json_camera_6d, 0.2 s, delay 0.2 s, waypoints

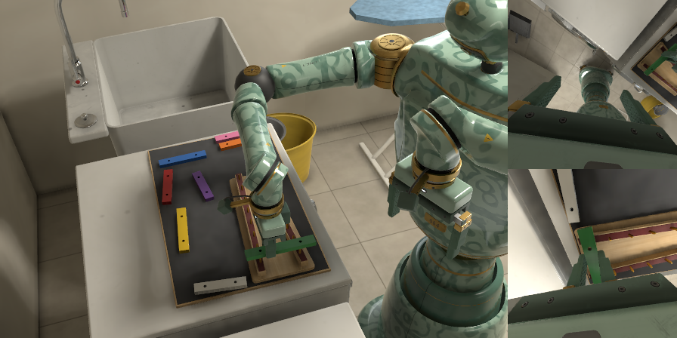R 32 168 1262, 5 74 67, -25 -64 73, 22. L 275 98 955, 6 74 67, -62 -50 60, 110. Base. Camera 1056, -6 -74 -67
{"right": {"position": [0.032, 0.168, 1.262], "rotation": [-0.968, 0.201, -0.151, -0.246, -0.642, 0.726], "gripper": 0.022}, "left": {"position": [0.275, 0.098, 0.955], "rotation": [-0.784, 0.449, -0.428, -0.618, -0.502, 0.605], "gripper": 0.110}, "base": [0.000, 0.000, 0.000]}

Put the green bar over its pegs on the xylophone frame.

{"right": {"position": [0.033, 0.171, 1.265], "rotation": [-0.967, 0.211, -0.143, -0.248, -0.645, 0.723], "gripper": 0.000}, "left": {"position": [0.275, 0.098, 0.955], "rotation": [-0.784, 0.449, -0.429, -0.618, -0.502, 0.605], "gripper": 0.110}, "base": [0.000, 0.000, 0.001]}
